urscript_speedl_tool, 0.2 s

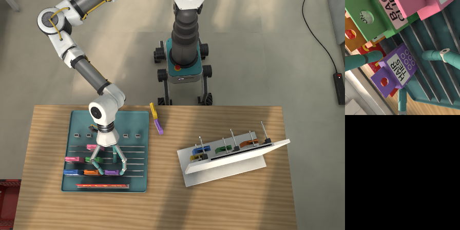R -245 1082 106, -1 77 -64, 87 32 38, 73, tips 0 -43 199, 37 21 199, -38 22 200. Base. Camera 1139, 0 95 30, 100 0 0

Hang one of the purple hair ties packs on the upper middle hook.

speedl(in_tool([0.000, 0.000, 0.000, 0.00, 0.00, 0.00]), a=5)
rq_move(152)
set_thumb([0.000, 0.012, 0.000])
set_index([-0.012, -0.007, 0.000])
set_middle([0.013, -0.007, -0.003])
set_base([0.000, 0.000, 0.00])
